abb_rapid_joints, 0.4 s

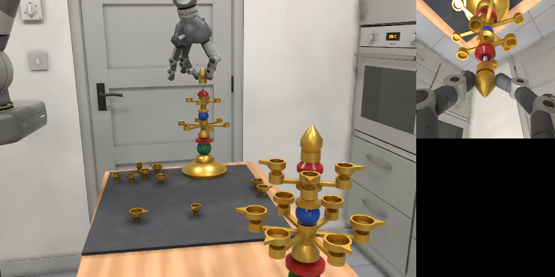R joints 23 23 38 94 -17 61 -149, 652 142 336, 20 28 -94, -80 59 1, 23, tips 0 -25 175, 30 101 174, 0 22 178, -30 95 176. Torso joints 840. Base. Camera 616 -1077 438, 4 97 -25, 100 -5 -2
MoveAbsJ [23.1,23.0,38.3,94.4,-17.1,61.2,-148.5], vmax, fine, tool0;
g_MoveTo 23.3;
Set_thumb [0.0,-24.9,175.5];
Set_index [30.3,101.3,173.9];
Set_middle [0.0,21.8,177.7];
Set_ring [-30.3,94.5,176.4];
Set_torso [840.3];
Set_base [0.0,0.0,0.0];

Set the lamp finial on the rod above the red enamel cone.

MoveAbsJ [23.1,23.1,38.3,95.3,-16.8,59.8,-148.1], vmax, fine, tool0;
g_MoveTo 8.5;
Set_thumb [0.0,-11.7,171.3];
Set_index [30.3,101.0,174.1];
Set_middle [0.0,1.7,169.7];
Set_ring [-30.3,94.4,176.5];
